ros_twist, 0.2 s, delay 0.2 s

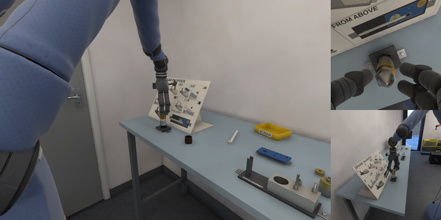R 741 131 117, 0 -1 -100, -50 -87 1, 39, tips 0 -31 176, 15 30 178, -15 30 178. Base. Camera 141 -574 389, 63 72 -28, 74 -67 -3

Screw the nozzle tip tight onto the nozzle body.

twist: {linear: {x: -0.005, y: 0.001, z: 0.001}, angular: {x: 0.02, y: 0.03, z: 1.77}}
gripper: {position: 0.039}
thumb: {thumb_x: 0.000, thumb_y: 0.000, thumb_z: 0.000}
index: {index_x: 0.000, index_y: 0.000, index_z: 0.000}
middle: {middle_x: 0.000, middle_y: 0.000, middle_z: 0.000}
cmd_vel: {linear: {x: 0.000, y: 0.000}, angular: {z: 0.00}}
